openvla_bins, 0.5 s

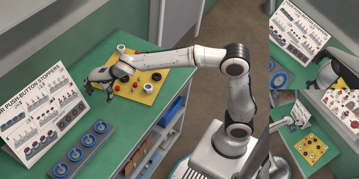R -166 27 1403, -4 65 76, -86 -40 30, 81, tips 21 17 177, 33 117 178, 9 122 178, -14 57 94, -30 56 85. Base. Camera 1201, 0 -67 -74

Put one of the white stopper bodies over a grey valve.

124 62 190 126 117 111 121 128 132 128 128 123 128 128 121 128 128 128 127 128 128 128 128 128 128
